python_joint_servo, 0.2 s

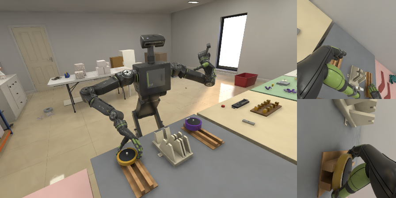R joints 59 74 -77 105 37 -27 -11, 552 -381 41, 58 -43 -69, 59 81 0, 96, tips 18 -14 121, 21 98 124, 4 97 125, -12 116 116, -28 113 96. L joints 46 54 -1 135 76 -87 123, 420 185 348, 34 -90 -29, -81 -43 39, 96, tips 15 12 123, 21 -106 124, 4 -106 125, -13 -107 122, -28 -104 102. Torso joints 403. Base. Camera 1112 -463 580, -86 33 -39, 38 92 -7
right.servo_j([1.037, 1.298, -1.347, 1.835, 0.646, -0.479, -0.191])
right.gripper.move(0.096)
right.move_thumb(0.018, -0.014, 0.121)
right.move_index(0.021, 0.098, 0.124)
right.move_middle(0.004, 0.097, 0.125)
right.move_ring(-0.012, 0.116, 0.116)
right.move_little(-0.028, 0.113, 0.096)
left.servo_j([0.806, 0.947, -0.018, 2.361, 1.326, -1.520, 2.142])
left.gripper.move(0.096)
left.move_thumb(0.015, 0.012, 0.123)
left.move_index(0.021, -0.106, 0.124)
left.move_middle(0.004, -0.106, 0.125)
left.move_ring(-0.013, -0.107, 0.122)
left.move_little(-0.028, -0.104, 0.102)
torso.move(0.403)
base.move(0.000, 0.000, 0.000)

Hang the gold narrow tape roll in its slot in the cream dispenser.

right.servo_j([1.036, 1.297, -1.347, 1.833, 0.645, -0.477, -0.189])
right.gripper.move(0.082)
right.move_thumb(0.017, 0.005, 0.124)
right.move_index(0.021, 0.083, 0.126)
right.move_middle(0.005, 0.080, 0.124)
right.move_little(-0.028, 0.112, 0.097)
left.servo_j([0.807, 0.947, -0.019, 2.360, 1.325, -1.520, 2.141])
